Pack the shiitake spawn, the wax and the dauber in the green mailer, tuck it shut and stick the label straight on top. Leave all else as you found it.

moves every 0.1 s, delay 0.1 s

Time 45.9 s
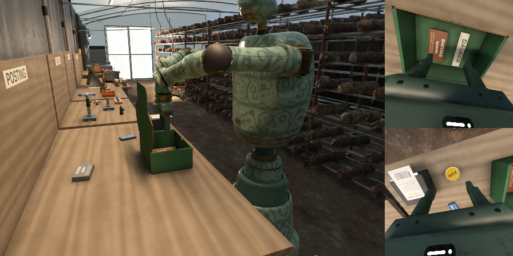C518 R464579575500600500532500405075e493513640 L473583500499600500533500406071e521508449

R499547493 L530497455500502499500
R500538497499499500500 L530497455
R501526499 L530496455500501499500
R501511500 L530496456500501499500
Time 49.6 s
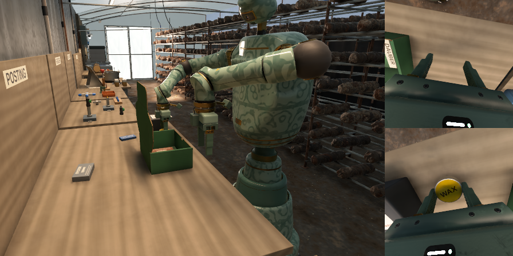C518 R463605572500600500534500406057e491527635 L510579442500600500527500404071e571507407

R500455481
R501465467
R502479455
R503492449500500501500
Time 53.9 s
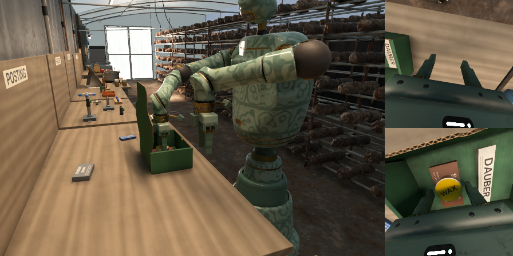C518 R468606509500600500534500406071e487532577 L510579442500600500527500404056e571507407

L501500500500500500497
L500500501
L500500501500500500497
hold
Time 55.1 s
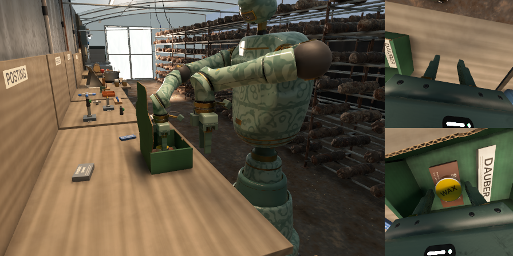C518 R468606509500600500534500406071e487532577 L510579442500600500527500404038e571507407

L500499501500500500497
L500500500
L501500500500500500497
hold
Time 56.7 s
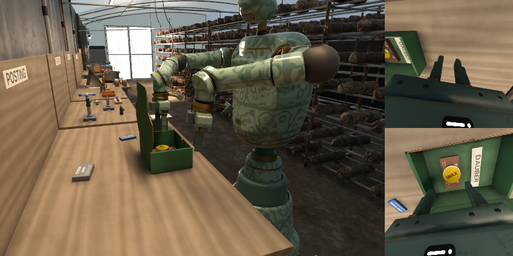C518 R466583514496600492543495410071e482518586 L502577442484598510505511401026e575509406

R492490521489485504500 L486495501505513511500
R492492521489485504500 L487495501505512510500
R492493520489486505500 L487495500505512510500
R492493521489486505500 L486495500506512510500
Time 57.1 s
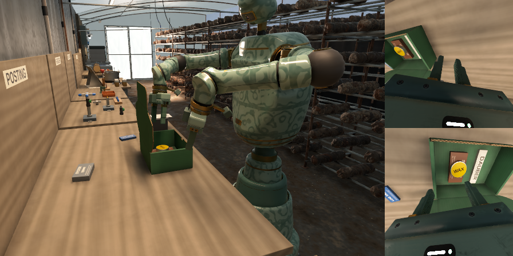C518 R462578523493596474563484424071e482520605 L496575442473594522484518403026e578511405

R493492521489486504500 L486495501505512510500
R493492521489486504500 L487495501505512511500
R493492520489486505500 L487495501505512510500
R493492520489485505500 L487494500505512510500
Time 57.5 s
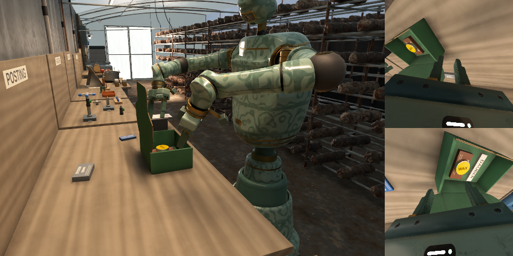C518 R459575532493590457578478442071e486524622 L490573442464587535464521409026e579514405

R494491521488485504500 L487495501505512510500
R494491521488486504500 L488495501505513510500
R494491520489486505500 L488494501505513510500
R493492519489485505500 L488494500506512511500e492505502
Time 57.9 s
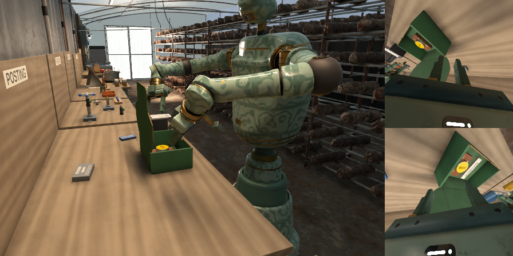C518 R456571541497581441590477464071e492528635 L485571443460578548445521420026e578516405

R492492518489485505500 L488495500506512511500e491505502
R490492514488486505500 L488494501505512511500
R488493510488486505500 L489495501504512510500
R485492506489485505500 L488494500505512510500
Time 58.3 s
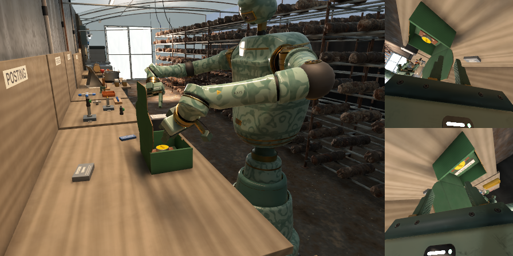C518 R451568548505570429597480487071e497531642 L479568443459567561428517433026e574519406

R484493502489485505500 L488495500505512510500
R482494497489486505500 L489495500505512510500e483516507
R479495493489486505500 L489494501505512510500e482519509
R477495491489486505500 L489494500505512510500e480518511
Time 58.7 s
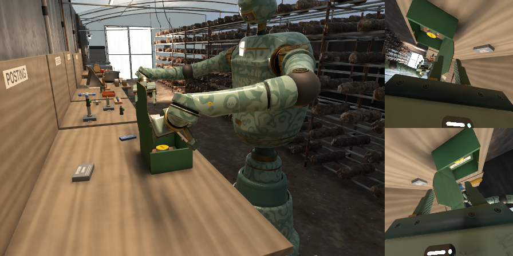C518 R444565548517558420599488512071e495535636 L474566443462556573415510448026e568524409

R477495490489486505500 L489494500505512510500e477517513
R480495491491488505500e486502455 L491496500504510508500e480516513
R485496493493491504500e489500459 L494497500503507506500e484514512
R493498497496495502500e494498475 L497497501501504503500e491509507
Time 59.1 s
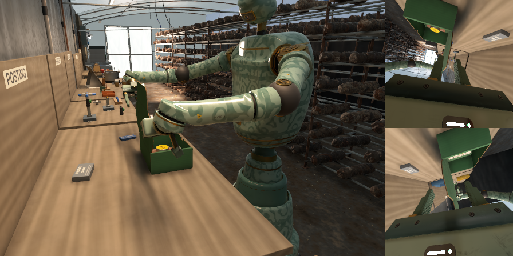C518 R435563545529547417595498532071e487536618 L470564443468547583407501463026e559531414

R498499499e499498491
L501499500500500500500
L501500500
R501500499500501500460 L500500502
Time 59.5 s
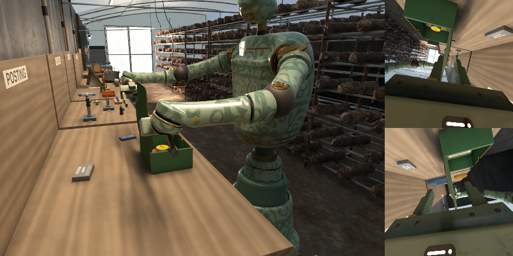C518 R433563544531545416594500535071e486536611 L470564443469545584406500466026e556533416

R504500491500501500460 L497500509
R506501483500500500462e502509494 L495500517e498508504
R507501479500500500500e503511490 L493501521e497512506
R507501478e503511491 L493501521e496512507
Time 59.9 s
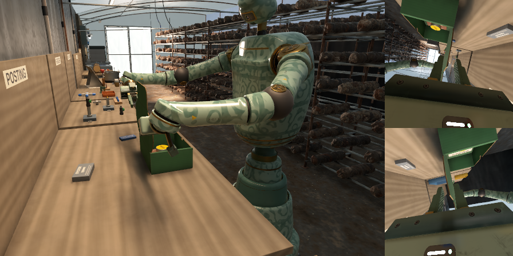C518 R435563539531545416594500534024e486538610 L468564448469545584406500466026e556535417

R507500480e503508492 L493500520e496511507
R507501482 L494500518e496510507
R504500489 L497499511e498506504
hold
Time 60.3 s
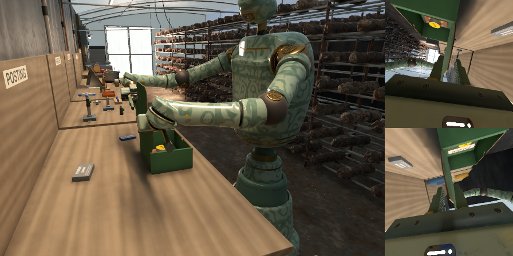C518 R438564531530545416594500534024e487541607 L465565456469545584406500466026e554540420

hold
hold
R501500499500501500496 L500500501500500500496
R501500498 L500500502
R501500498500500500496 L500500503500499500496
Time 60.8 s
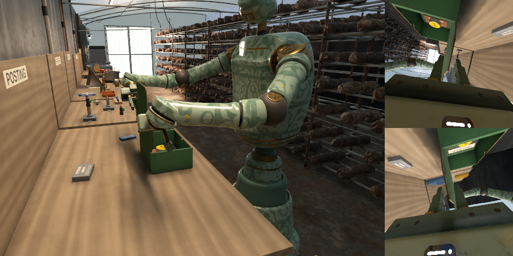C518 R438564530530545416594500533023e487542607 L465565456469545584406500465022e554540420

R502500498500500500496
R502499498500500501496 L500500501500500500496
R502500499500501500496 L500500502500499500500
R503500500500506500496 L502500503500494500496
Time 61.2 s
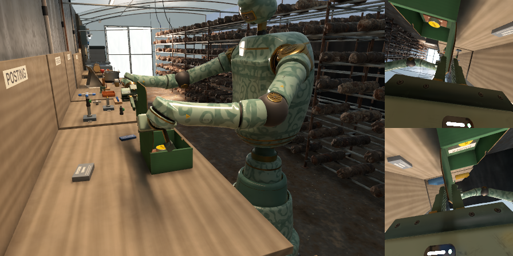C518 R438564529529545416594500533015e488542607 L465565457469545583406500465014e554541420

R505500501500511500497 L505500503500489500500
R507499502500514500497 L507499503500486500497
R507499501500516500500 L506499503500484500500
R507500500500516501497 L505499503500483500497
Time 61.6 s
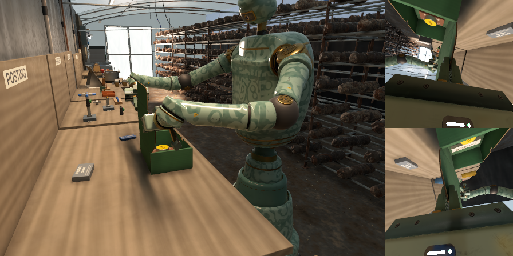C518 R440564530518546413598500520005e492547615 L466565458458546578412500452003e562542416

R507499500500516501500 L506499504500484500500
R507500500500516500500 L506499504500484500500
R507500500500516500500 L505500505499484500500
R507500499500516500500 L504500505499484500500
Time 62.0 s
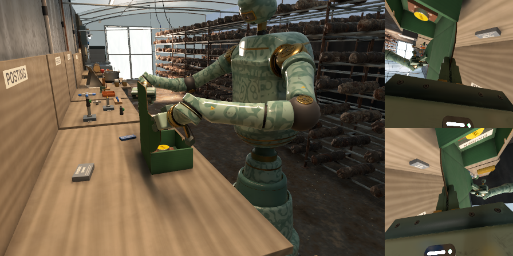C518 R442564530496546411600500495002e498552626 L468565459439545565427500432002e573541412

R507500499500515500506 L504500505500484499506
R506500498501515500500 L504500505500484499500
R506500497501515500500 L504500506500485499500
R507500497500515500500 L503500507500486499500
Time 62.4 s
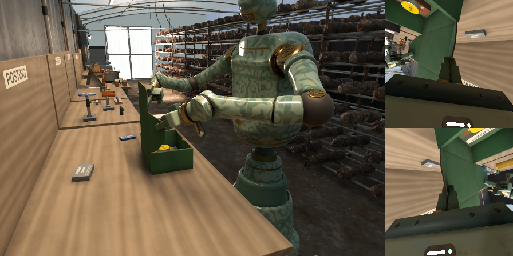C518 R445564530474546415596500471003e502553633 L470565461425545548446500416002e579537409

R507500496500515500500 L502500508500486499500
R506500495500515500500 L501500508500485499500
R505500494500514500500 L501500508500485500500
R505499494500514501500 L500500508500485500500
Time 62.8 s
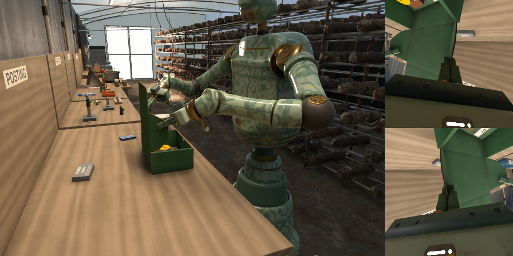C518 R447564529454546424586500448003e506558633 L471565464416546529467500406003e580542411

R506499494500514501500 L500500508500486500500
R506499493500514500500 L499501508500486500500e486521515
R505500492500514500500 L499501508500486500500e484522518
R504500492500514500500 L499500509500486499500e482524521
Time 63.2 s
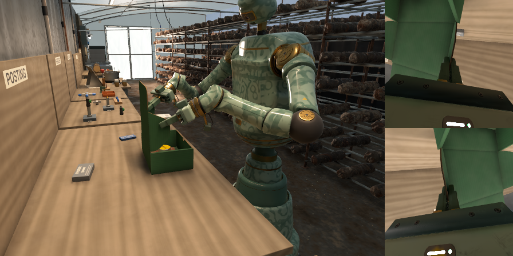C518 R449564528437546437571500429003e509567624 L472565466411545508492500400003e577553417

R505499492500514500500 L499500509500486500500
R505499492500514501500 L499501509500487500500
R506500491500514501500 L499501509500487500500
R507501491499513502500 L500502510499487501500
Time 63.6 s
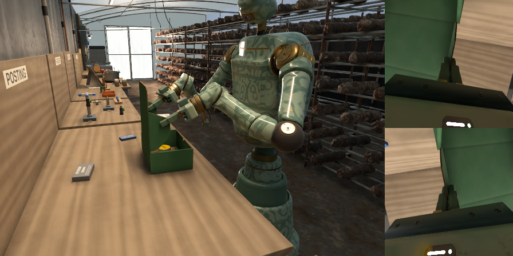C518 R451564526424545454551500414003e514575611 L472564468412545486516500401003e569564428

R508502492499512503500e513509475 L502503511499487502500
R514506495498510505500e515509488 L507508513498489505500
R519511498496508509500 L513512514497493508500
R522516501495503512500 L518517514496497511500
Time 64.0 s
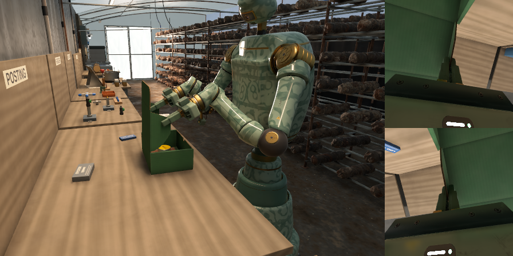C518 R454565524413541472531500405003e520580600 L473566471415540465538500407003e565573442

R523521502496498513500 L520522513495501512500e523503492
R522527502496497513500 L519528512494503512506e522500489
R518530501496497512500 L516531511494503512500e519501493
R514530500497497511506 L511530509495503510500
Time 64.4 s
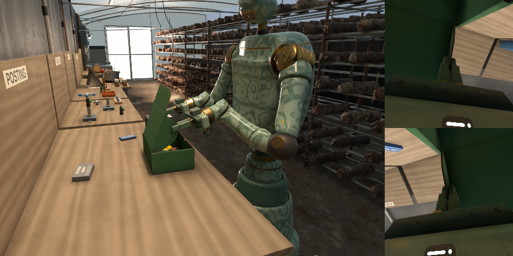C518 R463571527405518474526498403003e529583609 L482572475411518458543502410004e575576441

R509526498498497509500 L507526507496503507506
R505518497500497504500 L503517505497503503500
hold
R501505496
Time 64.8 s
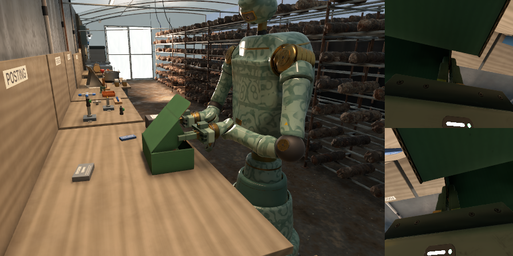C518 R467580528404502473527496404003e533584614 L486581477409502459541504409005e580578442

L498504503
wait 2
R515504499502498499540
R530504502502499499540e514504506
R536503507502500498540e517503510
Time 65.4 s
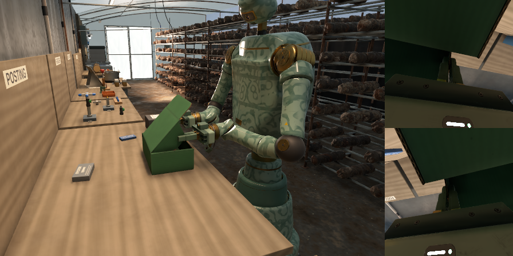C518 R469581529404502473526497404006e535584615 L486582477409502459541504409005e580578442

R529502517503500499536
R511502533504499499500
R493501543506498499500 L499502499498499499506
R476491532510495498500e478478538
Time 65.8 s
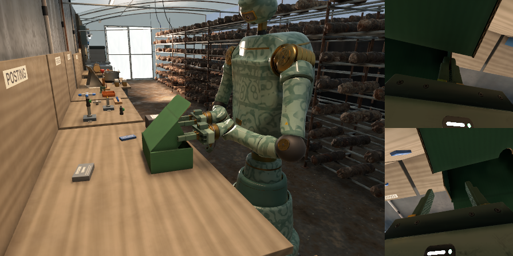C518 R481582536404505473527499404072e541584623 L486582478408503461539504408003e579577441

R466480512514493497500e464477522 L500501499
R461473500516492497500e459477509
R460470495517491497500e457476503
R460471495517491497500e456473500
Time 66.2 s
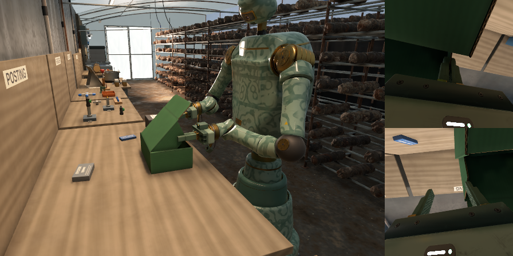C518 R468574544407514465537516408072e529574635 L485582478408503462538502408003e579577441

R461472495517492496500e458470498
R462472494516492496500e460467496
R465473493516492496500e463465495
R473476491516491496500e467468491
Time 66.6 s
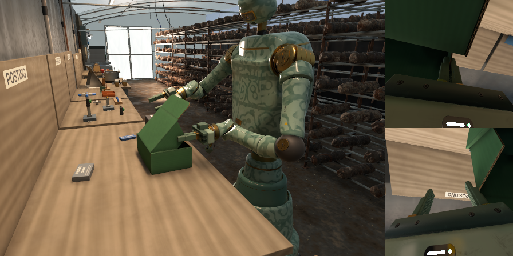C518 R451561541413527459549535420072e510561634 L485582477408503460540502408003e579577441

R484479487517491496500e471472487 L500501500501500500506
R496484482517491496500
R506487478516491496500
R514490475516491496500
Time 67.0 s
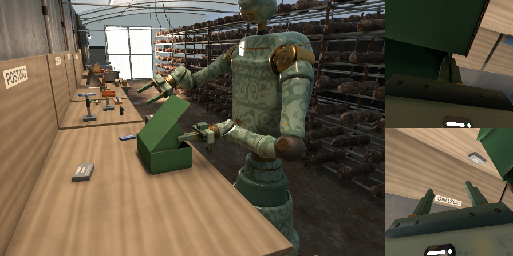C518 R443552536421542456561550438072e497549629 L485582477408503460540502408003e579577441

R519492473516491497500
R522493472516492497500
R523493471516492496500
R523493472516491496500
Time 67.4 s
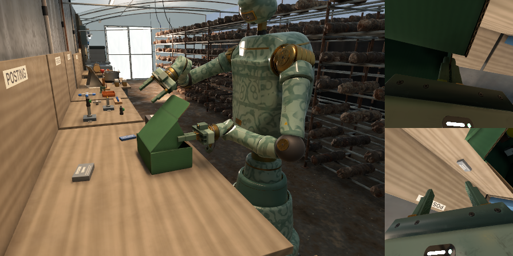C518 R451548524429556458570559460072e490544615 L485582477408503460540502408002e579577441

R522493473516491497500e488477461
R523493472517491497500
R522493473516492496500
R522492473516492496500
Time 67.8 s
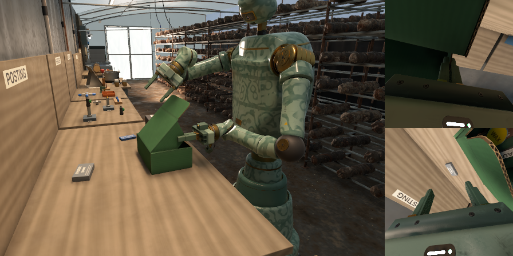C518 R461546512437570465577562485072e484535598 L485582477408503460540502408002e579577441

R522492474516491497500
R523492473516491497500
R523493474515492496500
R523498479513493497500
